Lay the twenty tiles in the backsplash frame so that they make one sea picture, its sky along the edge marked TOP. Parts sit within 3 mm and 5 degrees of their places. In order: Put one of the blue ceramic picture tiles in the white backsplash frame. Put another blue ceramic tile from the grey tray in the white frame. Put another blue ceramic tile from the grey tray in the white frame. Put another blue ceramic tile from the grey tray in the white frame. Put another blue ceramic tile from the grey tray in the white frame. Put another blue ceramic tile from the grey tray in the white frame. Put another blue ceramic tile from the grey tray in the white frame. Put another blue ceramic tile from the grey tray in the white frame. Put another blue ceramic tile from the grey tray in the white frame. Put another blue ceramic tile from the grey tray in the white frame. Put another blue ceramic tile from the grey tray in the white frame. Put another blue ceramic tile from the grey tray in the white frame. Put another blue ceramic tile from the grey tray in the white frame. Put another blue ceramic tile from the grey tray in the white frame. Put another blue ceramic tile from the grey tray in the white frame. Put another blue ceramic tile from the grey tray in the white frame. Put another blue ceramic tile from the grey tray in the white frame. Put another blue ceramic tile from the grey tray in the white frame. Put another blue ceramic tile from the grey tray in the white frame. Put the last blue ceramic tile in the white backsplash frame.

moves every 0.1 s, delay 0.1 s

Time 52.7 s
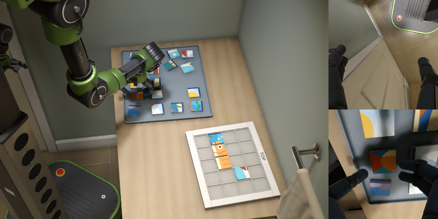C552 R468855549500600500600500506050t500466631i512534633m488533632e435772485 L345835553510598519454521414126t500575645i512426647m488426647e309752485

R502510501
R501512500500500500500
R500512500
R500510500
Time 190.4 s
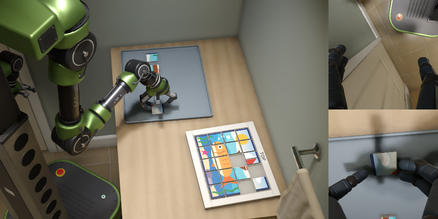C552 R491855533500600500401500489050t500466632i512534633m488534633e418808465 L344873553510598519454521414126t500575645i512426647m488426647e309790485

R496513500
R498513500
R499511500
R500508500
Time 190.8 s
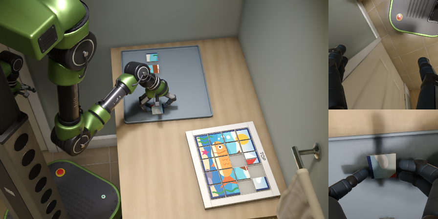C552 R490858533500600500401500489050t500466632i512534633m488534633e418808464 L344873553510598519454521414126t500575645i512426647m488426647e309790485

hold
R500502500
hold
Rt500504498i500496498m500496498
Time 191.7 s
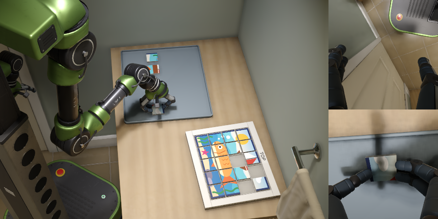C552 R490860533500600500401500489037t500473630i512527632m488527632e418808464 L344873553510598519454521414126t500575645i512426647m488426647e309790485

Rt500505498i500495499m500495499
Ri500495499m500495499
Rt500506499
Rt500506498
hold
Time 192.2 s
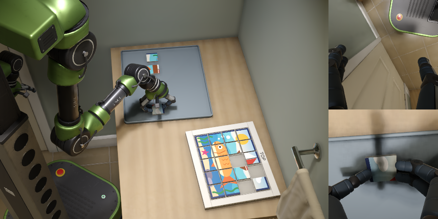C552 R490860533500600500401500489037t500473629i512527631m488527631e418808464 L344873553510598519454521414126t500575645i512426647m488426647e309790485

hold
R500495499500501499500
R501490499501502498500
R504482496501509496500
R508476492502518495500
R516473486504533493500
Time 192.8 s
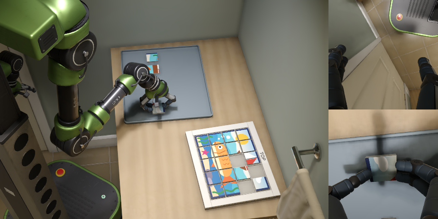C552 R490857532503600501400503493037t500472629i512527631m488527631e418808463 L345873553510598519454521414126t500575645i512426647m488426647e309790485

R523474480506548491500
R530479475509560489500
R534485471512568488500
R536491469516571487500
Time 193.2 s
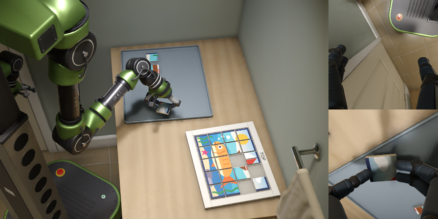C552 R497850526513599504410510542037t500472629i512527631m488527631e419808466 L344873553510598519454521414126t500575645i512426647m488426647e309790485

R536496468519572487500
R536498468523572487500
R537499468526571487500
R537500468530570488500
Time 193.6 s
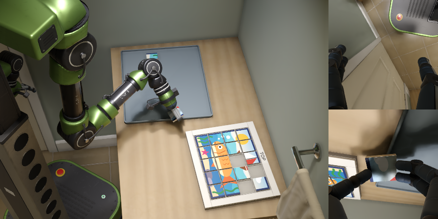C552 R509848517531595509466503594037t500473629i512527631m488527631e422809471 L345873553510598519454521414126t500575645i512426647m488426647e309790485

R537500468532569489500
R536500468535567491500
R536500467538566493500
R536500467540564496500
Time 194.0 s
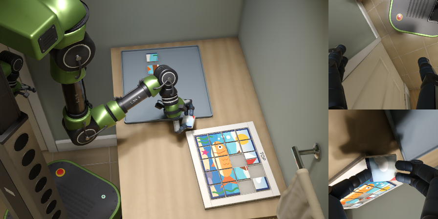C552 R519849508547587511528473592037t500472629i512527631m488527631e425810476 L345873553510598519454521414126t500575645i512426647m488426647e309790485

R536499468541563499500
R536499468542562503500
R537499469542562506500
R537499469541562510500
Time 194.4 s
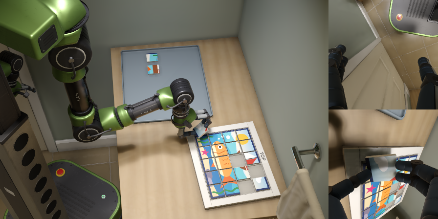C552 R532849497558581511576441527037t500472629i512527631m488527631e429810479 L345873553510598519454521414126t500575645i512426647m488426647e309790485

R537499469540562513500
R537498469539562516500
R537498469537563519500
R538498469535564520500
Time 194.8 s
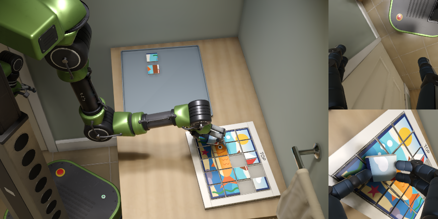C552 R544849488554584508575457450037t500472629i512527631m488527631e441809479 L345873553510598519454521414126t500575645i512426647m488426647e309790485

R538498469532566522500
R538498470529568522500
R537498470526569522500
R537498471522570522500
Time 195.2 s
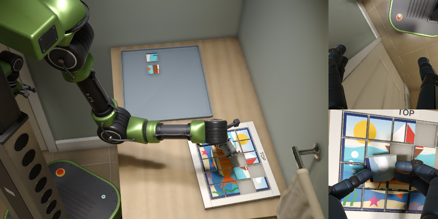C552 R556849478538592505525495403037t500472629i512527631m488527631e454807475 L345873553510598519454521414126t500575645i512426647m488426647e309790485

R537498471519571521500
R537498471516572519500
R537500471512573517500
R536504472509571515500
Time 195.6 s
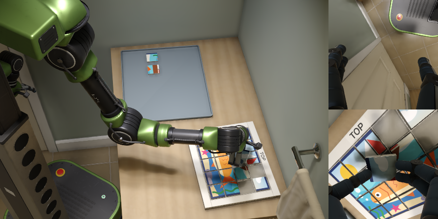C552 R567849468518598503450512414037t500472629i512527631m488527631e464804471 L345873553510598519454521414126t500575645i512426647m488426647e309790485

R535508475506567513500
R529511480503555510500
R522512485500542508500
R513510491498526506500
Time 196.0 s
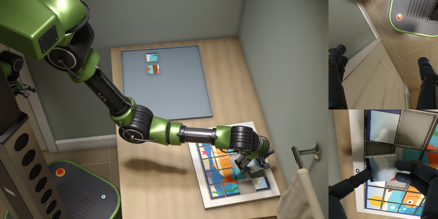C552 R577852460504600502406505466037t500472629i512527631m488527631e473799470 L345873553510598519454521414126t500575645i512426647m488426647e309790485

R506507495498514504500
R502504498
R500501499
hold
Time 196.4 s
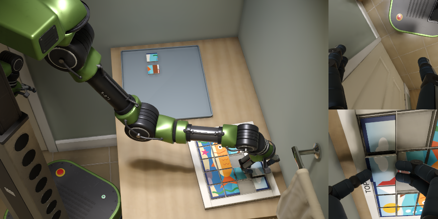C552 R580855458500600501401500483037t500472629i512527631m488527631e477797470 L345873553510598519454521414126t500575645i512426647m488426647e309790485

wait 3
R498499500
R498498500
hold
hold
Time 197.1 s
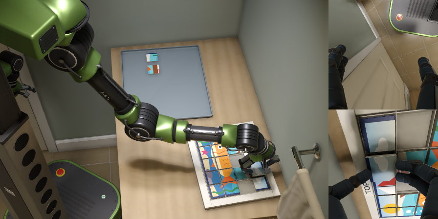C552 R580855458500600500401500483037t500472629i512527631m488527631e477797471 L345873553510598519454521414126t500575645i512426647m488426647e309790485

hold
R498501500
R498503500
R498505500
R499506500
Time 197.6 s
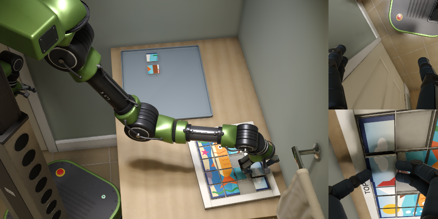C552 R579855458500600500401500483037t500472629i512527631m488527631e477797471 L345873553510598519454521414126t500575645i512426647m488426647e309790485

R499506501
R499505501t500504499i500496499m500496499
R499503501t500501500i500499500m500499500
Rt500499500i500501500m500501500
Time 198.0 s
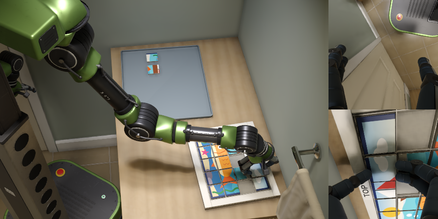C552 R579857458500600500401500483037t500472629i512527631m488527631e477797471 L345873553510598519454521414126t500575645i512426647m488426647e309790485

Rt500498500i500503500m500503500
Rt500497500
hold
Rt500498500
hold
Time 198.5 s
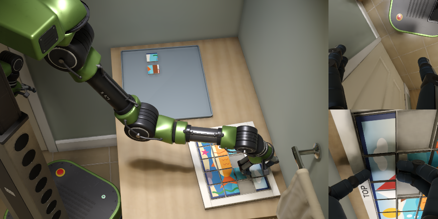C552 R579858458500600500401500483043t500469629i512530631m488530631e477797471 L345873553510598519454521414126t500575645i512426647m488426647e309790485

hold
R499495500
R498489502500499500500t500497502i500503502m500504502
R492483509500497500500
R485479519500493500500t500497502
R472478536500488500500m500501500
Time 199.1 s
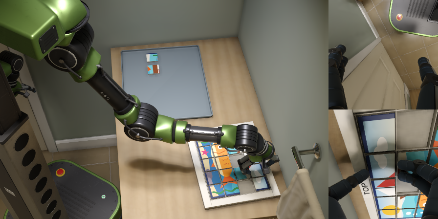C552 R579855459500600500402500482048t500467631i512532632m488532632e477797471 L345873553510598519454521414126t500575645i512426647m488426647e309790485

R460479552500483500500i500501500
R450484565500478500500
R445490573500476500500
R442495577500474501500
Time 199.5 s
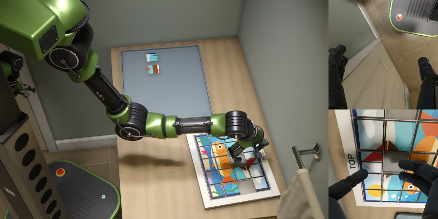C552 R569849473500600500406500467050t500466632i512533633m488533632e467802475 L345873553510598519454521414126t500575645i512426647m488426647e309790485

R441498579500474501500
R440499579500473501500
R440499579501473500500
R439499579501473501500
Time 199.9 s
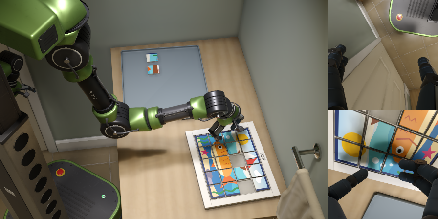C552 R552848497500600499418500443050t500466632i512533633m488533632e453807481 L345873553510598519454521414126t500575645i512426647m488426647e309790485

R440499578501473501500
R440500578501474501500
R440500579501474500500
R440500579501474500500
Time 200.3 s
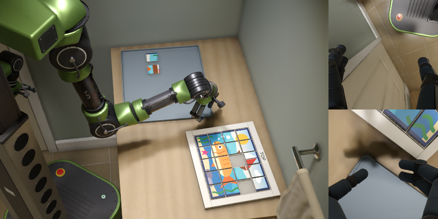C552 R534848521500600499438500422050t500466632i512533633m488533632e442809483 L345873553510598519454521414126t500575645i512426647m488426647e309790485

R440500579501473500500
R440500579501473501500
R440500579501473501500
R440501580501474501500
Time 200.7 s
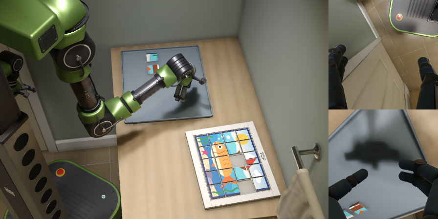C552 R516848546501600499462500407050t500466632i512533633m488533632e438810484 L345873553510598519454521414126t500575645i512426647m488426647e309790485

R441503579500474501500
R442508577500475501500
R446512572501476501500
R455516559501480501500
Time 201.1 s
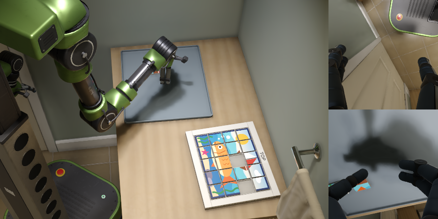C552 R498849570500600499489499401050t500466632i512533633m488533632e440809490 L345873553510598519454521414126t500575645i512426647m488426647e309790485

R466516545501485500500
R479513528501491500500
R489509515501495500500
hold
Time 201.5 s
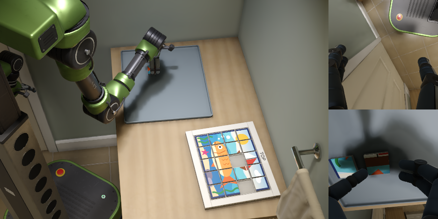C552 R486853586500600499508499400050t500466632i512533633m488533632e441808497 L345873553510598518454521414126t500575645i512426647m488426647e309790485

hold
hold
hold
hold
hold
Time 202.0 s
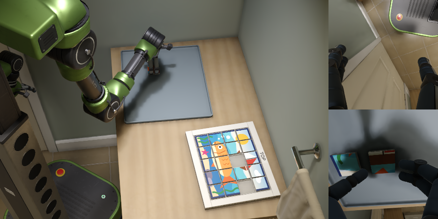C552 R485855588500600500510500400050t500466632i512533633m488533632e442808497 L345873553510598518454521414126t500575645i512426647m488426647e309790485

R500500499
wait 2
R501506498
R502511498500501500500
R502515498
R501514498
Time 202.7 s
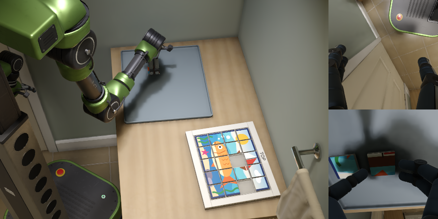C552 R485856587500600500510500400050t500466632i512533633m488533632e441808497 L345873553510598518454521414126t500575645i512426647m488426647e309790485

R500511499
R500507499
hold
hold
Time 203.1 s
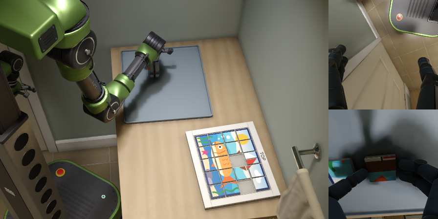C552 R486860587500600500509500400050t500466632i512533633m488533632e441808497 L345873553510598518454521414126t500575645i512426647m488426647e309790485

hold
R499500499t500504498i500496498m500496498
Rt500512498i500488498m500488498
hold
Rt500499499i500501499m500501499
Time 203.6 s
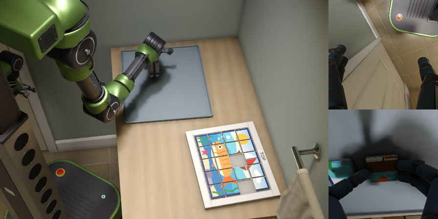C552 R486860587500600500509500400040t500471630i512528631m488528631e441808497 L345873553510598518454521414126t500575645i512426647m488426647e309790485

Rt500497499i500502499m500501499
Rt500499498i500501498m500501498
R500501500t500507498i500494498m500493499
Rt500508498i500493498
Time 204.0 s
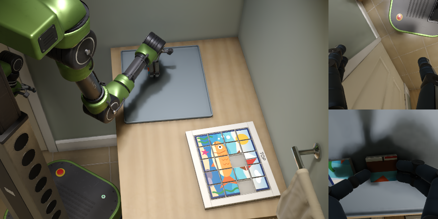C552 R485861587500600500509500400040t500471629i512529630m488528630e441808497 L345873553510598518454521414126t500575645i512426647m488426647e309790485

Rt500505499i500495499m500494499
Rt500505499i500495499
Rm500494498
Rt500506498i500494498
hold
R500500500
R500495499
R501490498
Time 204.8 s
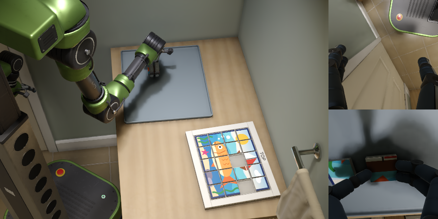C552 R485860587500600500509500400038t500473629i512528631m488528631e441808497 L344873553510598519454521414126t500575645i512426647m488426647e309790485

R506482491
R513476480
R525473463500499500500
R535473447
